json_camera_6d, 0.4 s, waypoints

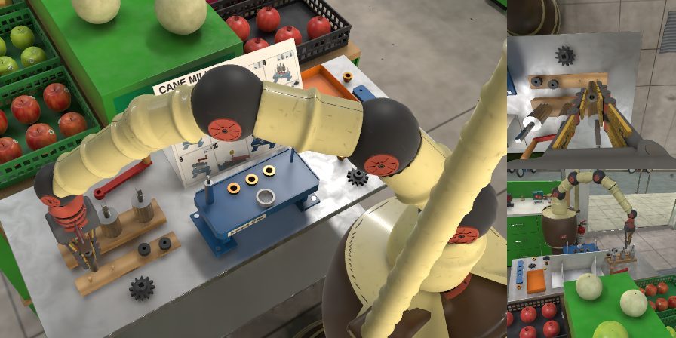R -374 193 1214, -4 60 80, -85 41 -35, 18. Base. Camera 1233, 3 -60 -80
{"arm": {"position": [-0.374, 0.193, 1.214], "rotation": [0.533, 0.690, -0.489, -0.845, 0.408, -0.345], "gripper": 0.018}, "base": [0.000, 0.000, 0.000]}

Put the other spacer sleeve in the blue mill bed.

{"arm": {"position": [-0.245, 0.125, 1.199], "rotation": [0.533, 0.687, -0.494, -0.846, 0.412, -0.338], "gripper": 0.000}, "base": [0.000, 0.000, 0.001]}
